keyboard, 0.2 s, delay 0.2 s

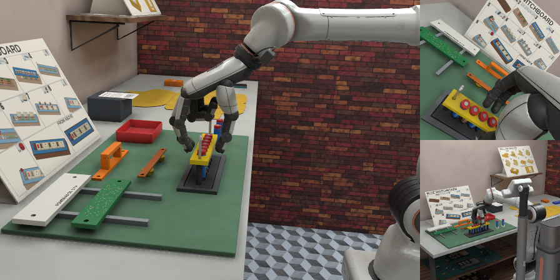R 1 288 882, 0 100 0, -99 0 12, 46, tips 21 33 177, 33 100 178, 8 100 178, -14 57 94, -30 55 84. Base. Camera 368, 1 30 95, 100 -4 0

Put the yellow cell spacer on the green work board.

> s1 x5 thumb 0 4 0 index 0 -3 0 middle 0 -3 0
